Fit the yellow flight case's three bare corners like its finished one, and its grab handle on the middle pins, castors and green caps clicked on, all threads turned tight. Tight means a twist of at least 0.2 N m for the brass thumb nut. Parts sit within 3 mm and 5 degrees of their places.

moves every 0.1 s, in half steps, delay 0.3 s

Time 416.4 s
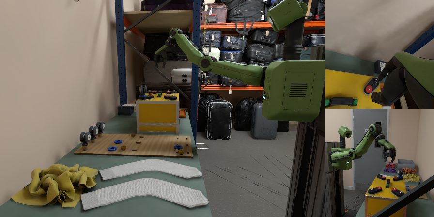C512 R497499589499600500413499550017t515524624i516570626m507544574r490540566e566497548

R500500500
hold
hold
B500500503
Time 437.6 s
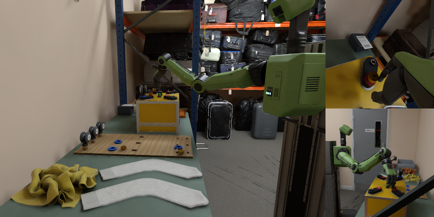C512 R492539603504600502460499592015t516525624i515566625m506544574r490540565e559528554

R492498511498496502500i500502500
R475500533495490507500
R469500534495490509500i500501500
R474500510497492508500
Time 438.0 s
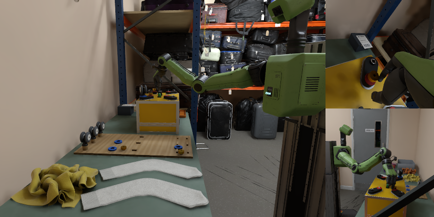C512 R492539603504600502460500592015t516525624i515568626m506544574r490540566e559528554

R479498493499494506500
R477500491499494506500
R473502492499494506500
R469502491499494506500t506507500
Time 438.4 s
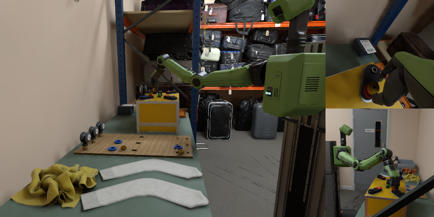C512 R486539607500600499454501589019t512522624i515569625m506544574r490540566e556522553

R484500484500498502500t506510500
R513500467503506496500t504510499
R529500468505510493500t500502500
R528500486503508494500t498498500
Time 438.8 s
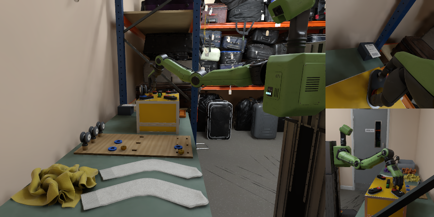C512 R481539605496600498450500587019t515522625i515569625m506544574r490540566e554520551

R524500503501506496500
R527500510501506496500i499496499
R531500509501506494500i499493499
R534500505501508494500i499490499
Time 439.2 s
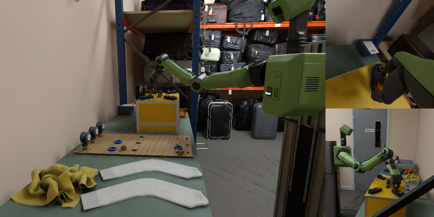C512 R485539601500600501456500590018t516526625i516574626m506544574r490540566e556526551

R516498512500504498500i500489499
R485498532497494504500i501492499
R471502532495490507500i501499500
R474502512497492506500i500503500
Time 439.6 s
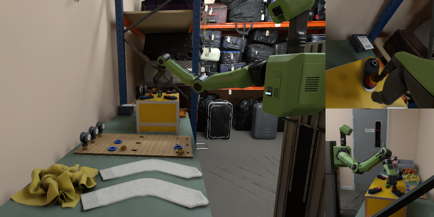C512 R491539604503600501459500591016t515525625i515568625m506544574r490540566e558527553

R479498495499494506500
R477498491499494506500
R473502490499494506500t505504499
R469502491497494506500t506507499
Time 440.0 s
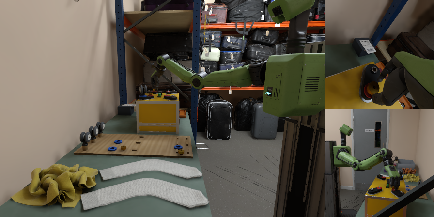C512 R486540608500600499454501589019t512522625i515567625m506544574r490540566e556522553

R484500486500498502500t506510499
R513500467503506496500t504510499
R529500466505510493500t500503500
R528500486503508494500t498498500
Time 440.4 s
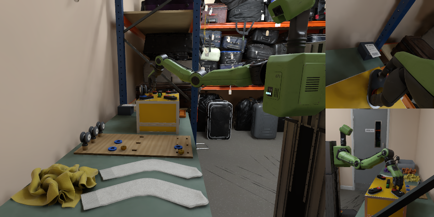C512 R481539605496600498451500587017t516524624i515568625m506544574r490540566e554520550

R524500503501506496500
R527500510501506494500
R531500509501506494500i499493499
R533498507501508494500i500490499
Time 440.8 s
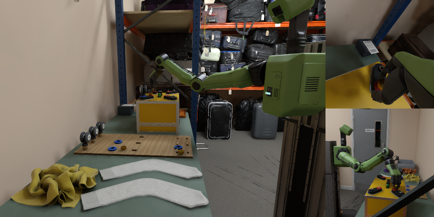C512 R485540601500600501456500590018t516526624i516574626m506544574r490540566e556526551

R514498512500502498500i500489499
R486500530497494504500i501492499
R471502532497490508500i500499500
R476500513497492508500i500503500
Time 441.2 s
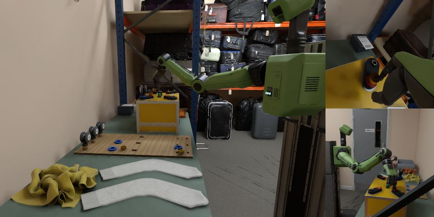C512 R491539603503600501459500591017t515525624i515569625m506544574r490540566e558527553

R480498495499494506500
R477500491499494506500
R473500490497494506500t505504500
R469500491497494506500t506507500
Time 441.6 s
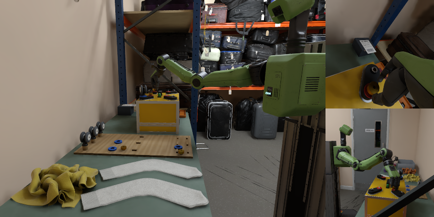C512 R486540608500600499454501589019t512522624i515567625m506544574r490540566e556522553

R482500485500498502500t506510499
R513502467503506496500t504510499
R529500466505510493500t500502500
R528500486503508494500t499498500
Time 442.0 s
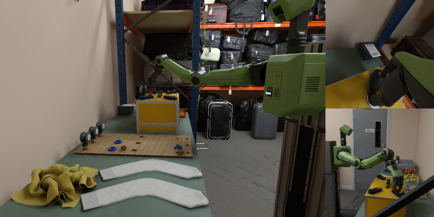C512 R481539605496600497450501587019t515522625i515568625m506544574r490540566e554519551

R522498503501506494500t498497500
R527498510501506494500
R533498509503508494500i499494499
R535498507503510494500i499490499
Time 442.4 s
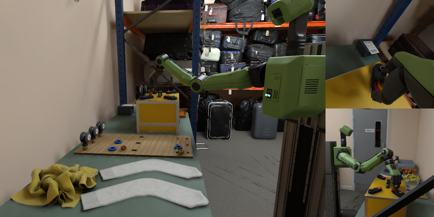C512 R485540601499600500455500589017t516526624i516573626m506544574r490540566e555527551

R524498501501506494500i500488499
Ri500492499
Ri500499500
Ri500503500
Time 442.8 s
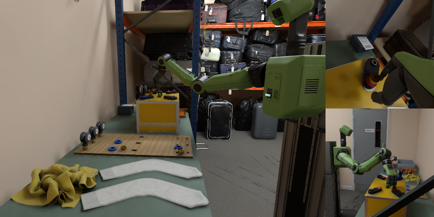C512 R492540603503600502460500592017t515525624i515569625m506544574r490540566e558529553

R502500500
R494500511500498502500
R475500533497492508500
R467500534495488509500
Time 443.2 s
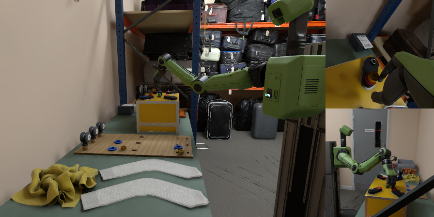C512 R492540603504600501460500591016t515525624i515567625m506544574r490540566e558529554

R474500510497490506500
R479498493499494504500
R477498491499496506500t502503500
R471500492497494506500t504504500
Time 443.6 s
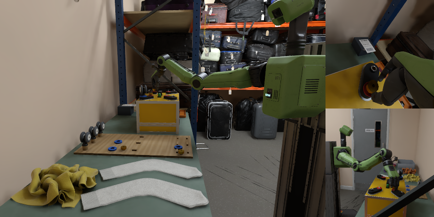C512 R487540608500600499454501589018t514523624i515568625m506544574r490540566e557524553

R469502493497494506500t506507500
R475502494499496506500t506511499
Rt504511499
Rt502507499
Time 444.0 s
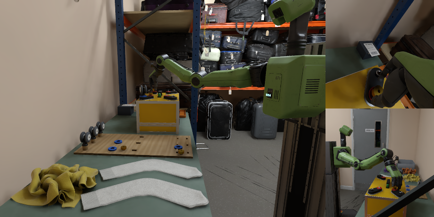C512 R482540606496600497450501587024t512517625i515568625m506544574r490540566e555521551

Rt499499500
R500498500t498497500
Rt498496500
Rt498497500
